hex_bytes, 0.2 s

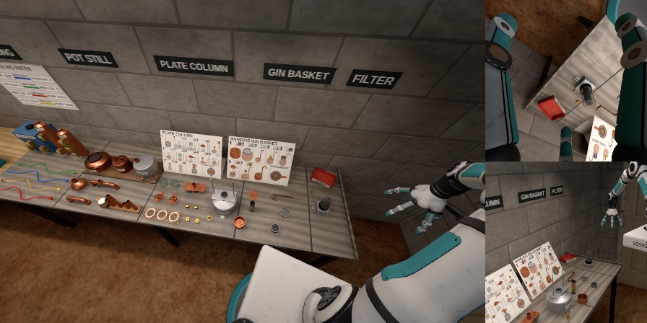R 683 700 300, 0 100 0, -91 0 41, 158, tips 0 -90 147, 85 -28 147, 53 73 147, -53 73 147, -85 -28 147. Base. Camera 1812, 0 78 62, 100 0 0

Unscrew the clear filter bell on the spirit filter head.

7F18028078008008000008008008008008008008008008008008008008008008009F983883B
